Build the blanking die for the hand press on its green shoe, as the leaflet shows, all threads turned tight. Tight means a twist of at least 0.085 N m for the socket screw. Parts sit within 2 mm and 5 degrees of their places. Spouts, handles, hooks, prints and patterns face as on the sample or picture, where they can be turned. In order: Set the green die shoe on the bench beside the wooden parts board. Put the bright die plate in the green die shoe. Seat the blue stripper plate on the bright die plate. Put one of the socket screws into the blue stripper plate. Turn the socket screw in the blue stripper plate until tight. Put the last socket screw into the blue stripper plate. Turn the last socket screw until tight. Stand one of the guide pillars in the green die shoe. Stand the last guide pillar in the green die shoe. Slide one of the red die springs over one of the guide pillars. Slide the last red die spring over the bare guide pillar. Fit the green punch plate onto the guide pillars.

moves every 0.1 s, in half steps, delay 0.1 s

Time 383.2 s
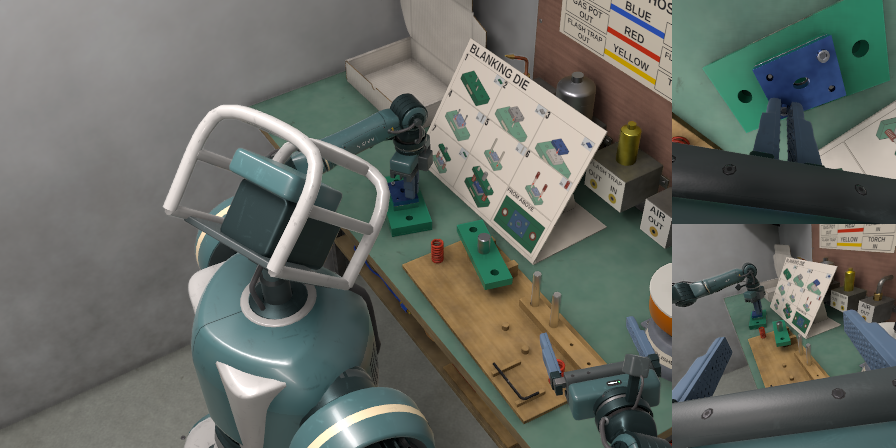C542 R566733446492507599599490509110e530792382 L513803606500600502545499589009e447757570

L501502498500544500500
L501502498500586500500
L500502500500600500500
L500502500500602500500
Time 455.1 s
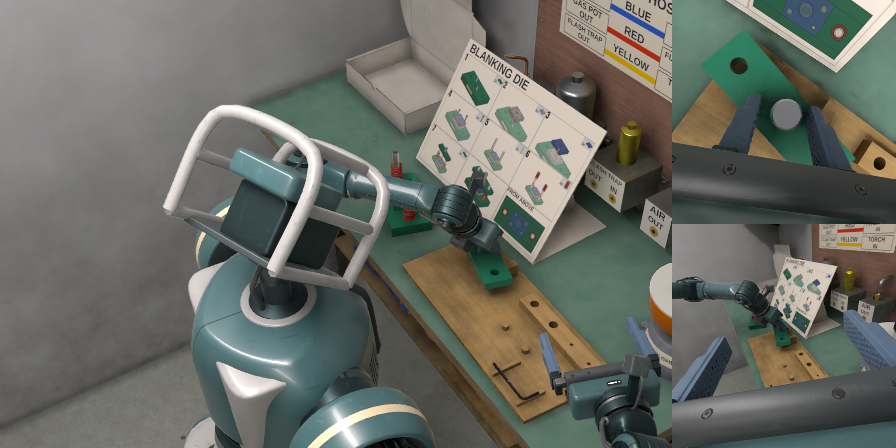C542 R566733446492507599599490509110e530792382 L547798558533586540576501435045e461754569

L500500500500500500460
L500500500500500500460
L500500500500500500461
hold
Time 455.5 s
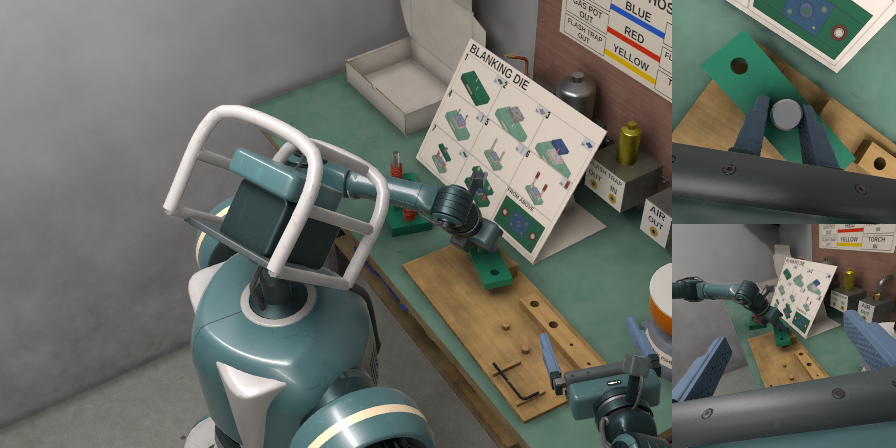C542 R566733446492507599599490509110e530792382 L547798558533586540576501435025e461754569

hold
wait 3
L500476500
L497450501
L489416506e492462514
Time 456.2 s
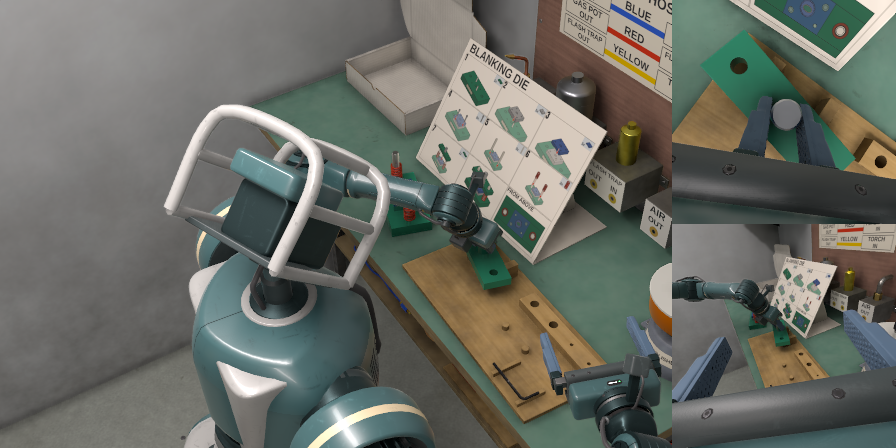C542 R566733446492507599599490509110e530792382 L546797558532586539576502435025e461753569

L469394507502502496500
L439414516
L416446525
L407468541503502499500
